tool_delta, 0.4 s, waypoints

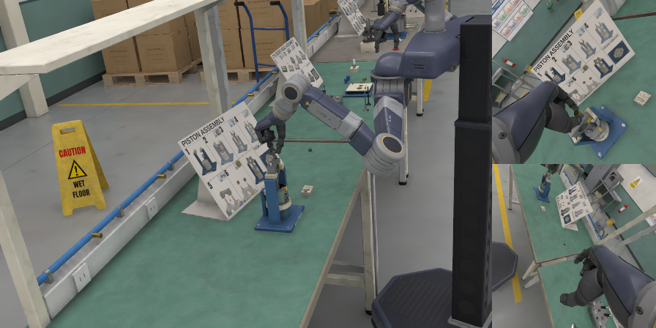R 496 521 2230, 0 100 0, -93 0 -38, 49, tips 15 3 125, 15 90 125, 6 44 74, -10 40 66, -22 39 60. L 6 641 1598, -1 100 1, 77 1 -64, 2, tips 15 -33 124, 16 -57 126, 7 -45 63, -10 -43 56, -22 -42 51. Base. Camera 874, -5 39 92, 99 13 0

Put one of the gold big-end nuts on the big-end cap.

R500500500500500500501t500500500i500500500m500500500r500499499l501500499 L500500502500500500498t501490497i502509496m500500500r500501500l501500500 B500500500
